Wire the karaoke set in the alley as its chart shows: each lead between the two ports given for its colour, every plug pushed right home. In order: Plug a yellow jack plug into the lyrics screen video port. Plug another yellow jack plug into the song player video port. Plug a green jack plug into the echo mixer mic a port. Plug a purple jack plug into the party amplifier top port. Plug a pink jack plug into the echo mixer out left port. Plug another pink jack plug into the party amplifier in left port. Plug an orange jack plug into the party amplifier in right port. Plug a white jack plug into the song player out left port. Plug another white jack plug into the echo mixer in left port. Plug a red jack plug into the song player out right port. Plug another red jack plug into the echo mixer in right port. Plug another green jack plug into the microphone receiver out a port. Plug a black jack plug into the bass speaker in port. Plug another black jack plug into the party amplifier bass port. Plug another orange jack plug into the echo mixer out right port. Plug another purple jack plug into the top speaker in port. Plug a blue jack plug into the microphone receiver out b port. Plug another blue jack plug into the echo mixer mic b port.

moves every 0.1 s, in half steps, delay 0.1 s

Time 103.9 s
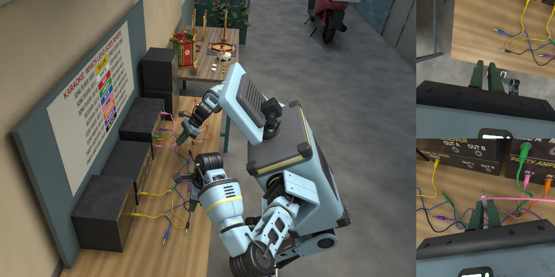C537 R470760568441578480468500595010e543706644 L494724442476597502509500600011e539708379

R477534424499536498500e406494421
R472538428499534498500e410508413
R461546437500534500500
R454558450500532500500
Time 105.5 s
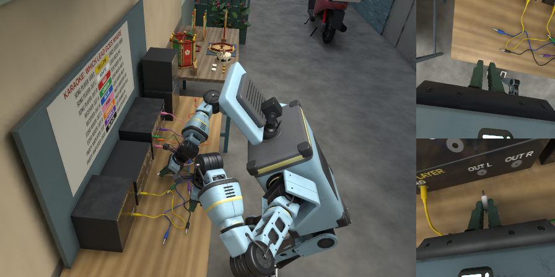C537 R451785545437577504507500600010e514717610 L494724441476597502509500600011e539708379

R468500507500500503500
R474500505
R478500504
R481500502
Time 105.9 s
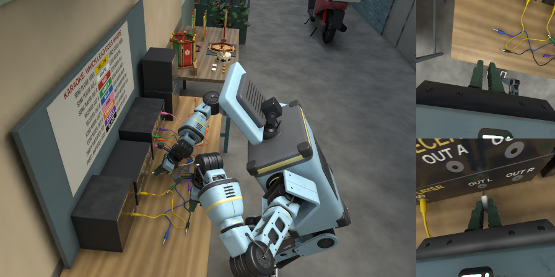C537 R445785546436577504507500600010e513718609 L494724441476597502509500600011e539708379

R483500501
R490500500
hold
hold
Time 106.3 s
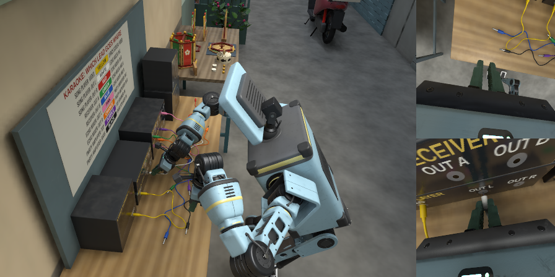C537 R442785546436577504507500600010e513719609 L494724441476597502509500600011e539708379

R488498501e498492494
R478498502
R474500502
R472500504
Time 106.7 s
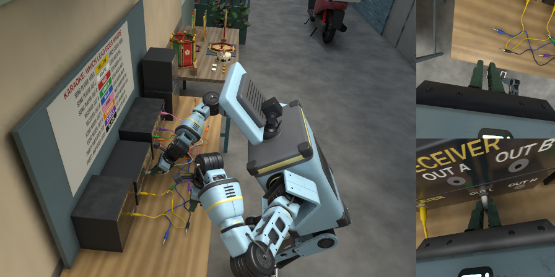C537 R440785546437577504507500600010e512718607 L494724441476597502509500600011e539708379

R477500503
hold
hold
R490500503
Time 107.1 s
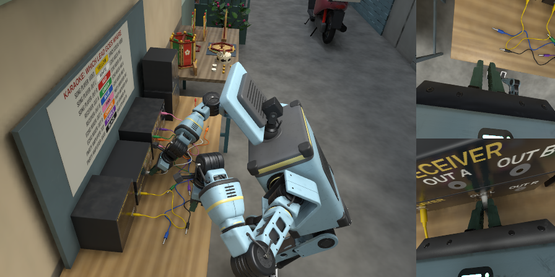C537 R440785546438578504507500600010e512718607 L495724441476597502509500600011e539708379

R498500501501500504516
R500500500
R500500500
hold
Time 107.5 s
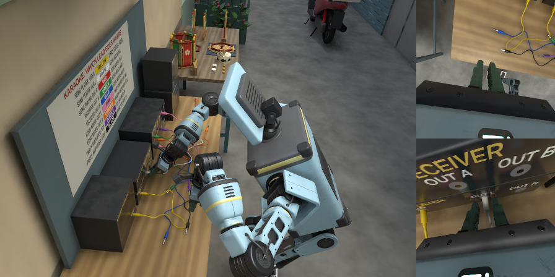C537 R440785546436577505507500600026e512718607 L494724441476597502509500600011e539708379

R506496501
R520478500
R537456499500502500504e509466515
R550440502500508500500
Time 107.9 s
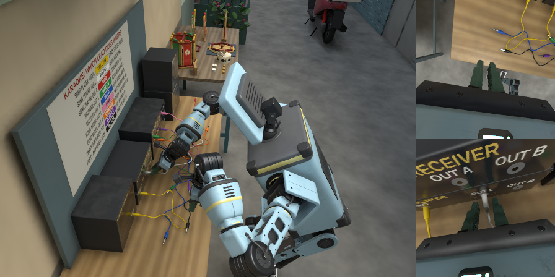C537 R444780546436577505508500600027e513715609 L494724441476597502509500600011e539708379

R559434508500516500500
R564434514500524500500
R564434521499528498500e515454509
R560440535500528497500
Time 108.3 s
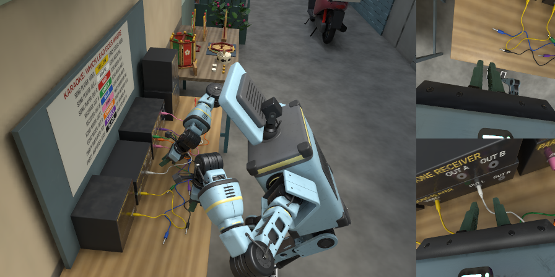C537 R458765549438577515524501597030e517705613 L494724441476597502509500600011e539708379

R551452549502528499500
R537468567500532500500
R526480583499534498500e528490539
R518492595500534497500e533490546
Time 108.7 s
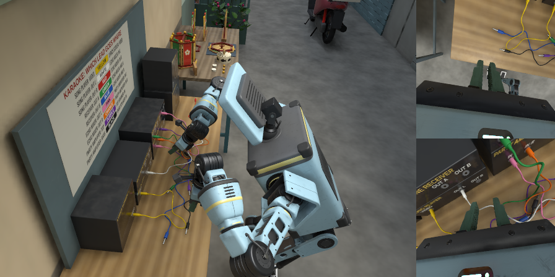C537 R466757564443577528545501589030e522701620 L494724441476597502509500600011e539708379

R514498603500534497500
R517500603499532498500
R521502603500532500500e542508551
R527500600500534500500e544504547
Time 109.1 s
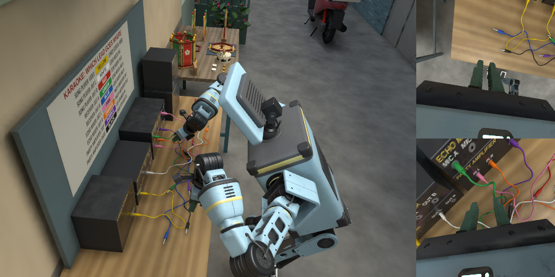C537 R470757586452578541566501575030e531702632 L494724441476597502509500600011e539708379

R533500598502534499500e547504547
R540500598502532499500e548512546
R542502597499532498500e553514545
R542508594499534498500e553514542
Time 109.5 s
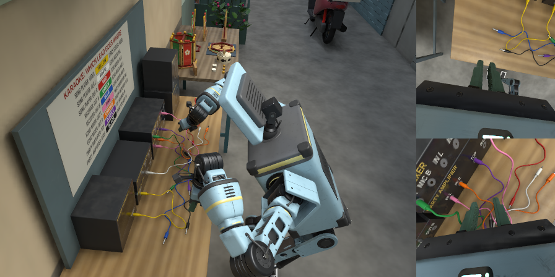C537 R478757608465578551583500556030e542704643 L494724441476597502509500600011e539708379

R543514591500534500500e552516538
R542524587500532500500
R542534584500530500500
R542546581500530500500
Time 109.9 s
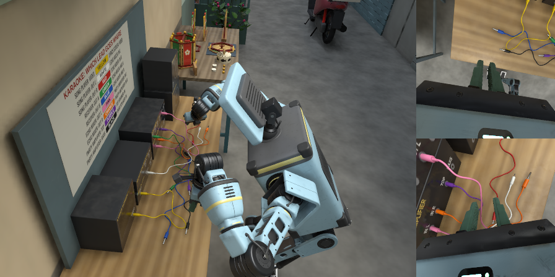C537 R487762628478578558594501534030e553709651 L494724441476597502509500600011e539708379

R540554578500530500500
R539556576499530498500e536526517
R537552570499528498500e535520516
R523532543500516500500e522512508
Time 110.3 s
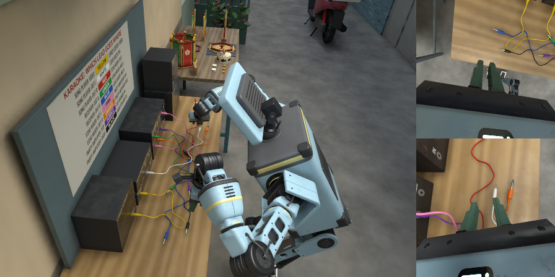C537 R496774645492579561599500512030e562715655 L494724441476597502509500600011e539708379

hold
R500498500
hold
R501506502
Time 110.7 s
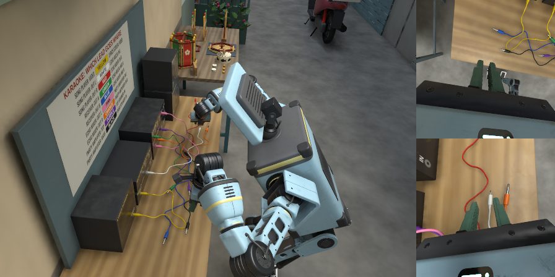C537 R497775647493579561599500510030e563716656 L494724441476597502509500600011e539708379

R503532518500504500500
R506556531500508500500
R505558526
R502546516500502500500
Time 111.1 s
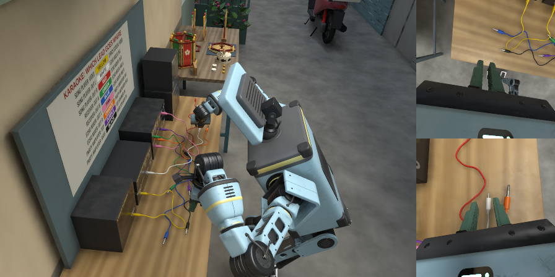C537 R498785652496579562600500507030e563719656 L494724442476597502509500600011e539708379

R501536507
R501530502
R500518500
hold
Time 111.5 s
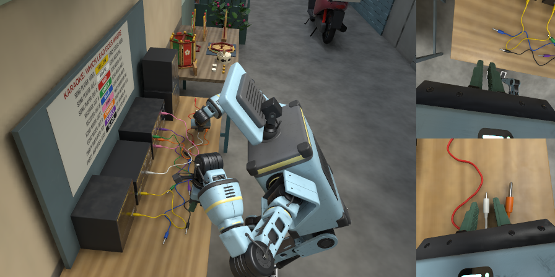C537 R498790653496578562600500506030e563721656 L494724441476597502509500600011e539708379

R500508500499500498470
hold
hold
hold
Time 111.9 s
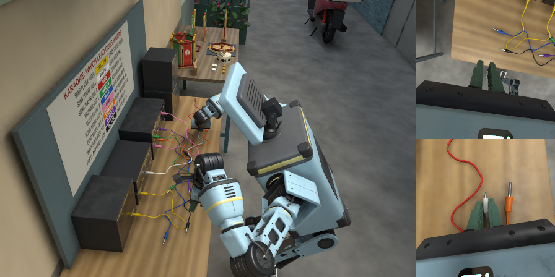C537 R498790652497578562600499506011e562721656 L494724441476597502509500600011e539708379

hold
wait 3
R498476501e507488502
R500446500498496501500e518480507
R501436494498486501500
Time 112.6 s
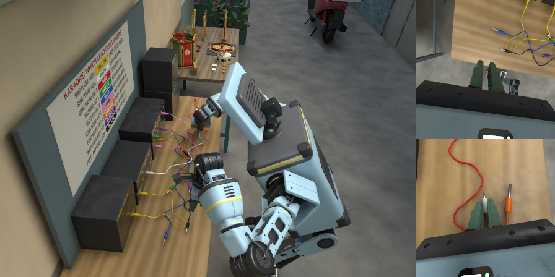C537 R498785652495579561600500508011e564719656 L494724442476597502509500600011e539708379

R504444489500474500500
R503450488503466500500
R503454488503464500500
R503456485500466500500
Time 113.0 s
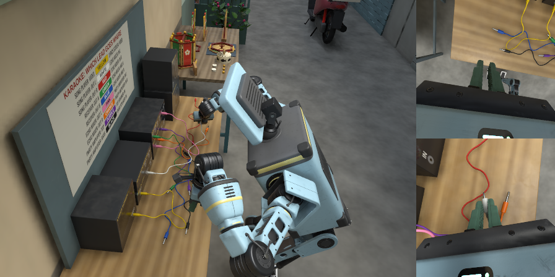C537 R499773650481578559595500531011e573718659 L494724441476597502509500600011e539708379

R501456482500466500500
R496460478500466500500
R489464473500466500500
R486466468500464500500
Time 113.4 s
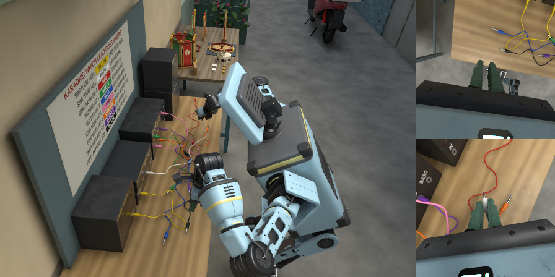C537 R498764645466579552584500554011e580719660 L494724441476597502509500600011e539708379

R483468465500464500500
R478474462500466500500
R473476455500466500500
R472476454500464500500
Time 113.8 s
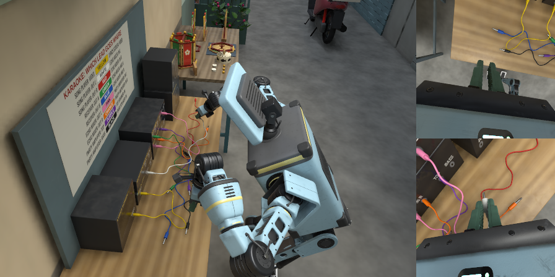C537 R493758636454579541566500575011e580718660 L494724441476597502509500600011e539708379

R472478454500464500500
R472478454500466500500
R469478453500466500500
R462484454498464501500
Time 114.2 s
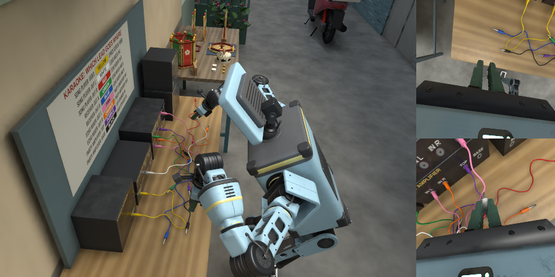C537 R488754627446579529547499588011e578716659 L494724441476597502509500600011e539708379

R450492455498464501500
R434502460500466500500
R423510466500466500500e448482485
R424516468501472502500
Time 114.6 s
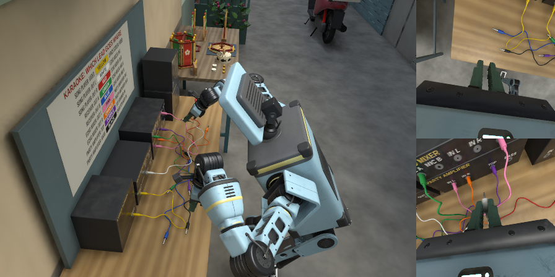C537 R473753616440579511518500598011e568713657 L494724441476597502509500600011e539708379

R433518469500478503500
R445522472500486503500
R459522476
R476516486
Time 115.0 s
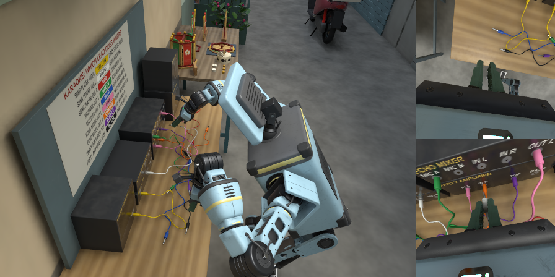C537 R460758610438578505507500600011e557712653 L494724441476597502509500600011e539708379

hold
hold
hold
hold
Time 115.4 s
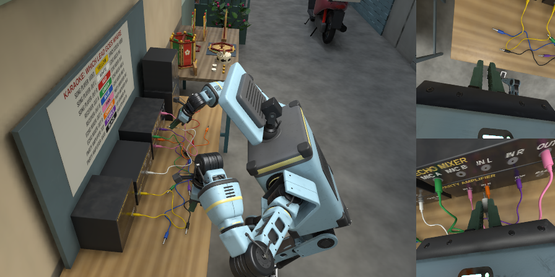C537 R459759609438578505507500600011e556712652 L494724441476597502509500600011e539708379

R483500508
R467498516
R462500517
R465500517500502500500e483492491
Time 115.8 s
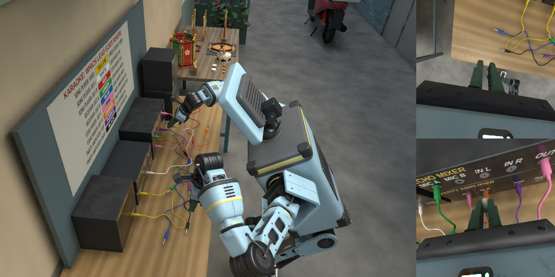C537 R454759612438578505507500600011e553712651 L494724441476597502509500600011e539708379

R469498512
R474498505
R477500503
R481500502
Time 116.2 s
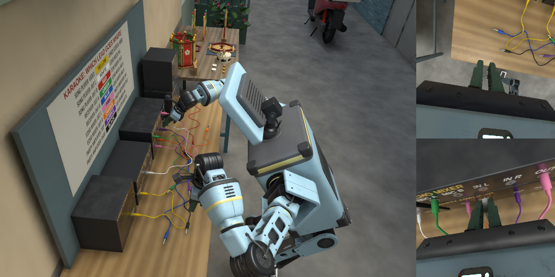C537 R447759613438578505508500600011e549711649 L494724441476597502509500600011e539708379

R490500500
hold
R498498501
hold
hold
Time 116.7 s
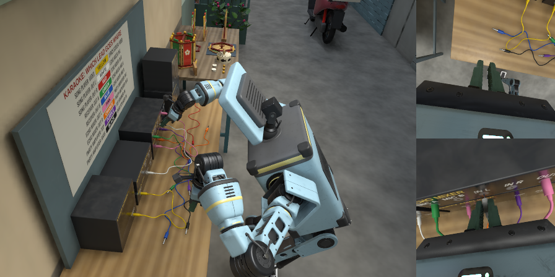C537 R446759613438578505508500600011e548711648 L494724441476597502509500600011e539708379

R488498501
R481498502
R477500503
R474500502
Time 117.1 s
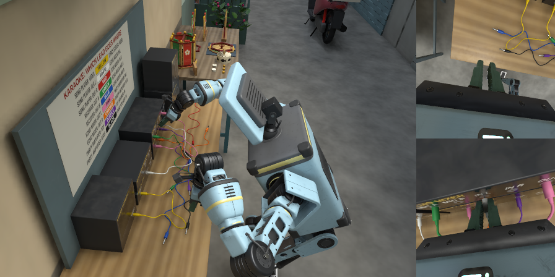C537 R444759614439579505508500600011e546711647 L494724441476597502509500600011e539708379

R477500503
hold
hold
R491500502
R500500500501500504515
